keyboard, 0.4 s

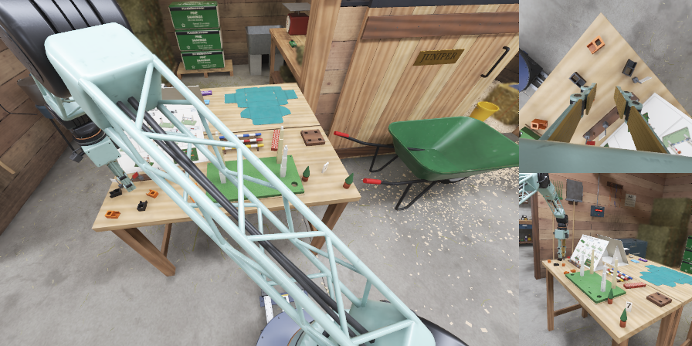R -563 667 540, 0 100 0, -70 0 71, 47. Base. Camera 754, 0 75 66, 100 0 0

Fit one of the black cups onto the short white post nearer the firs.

> a29 r4 q25 z12
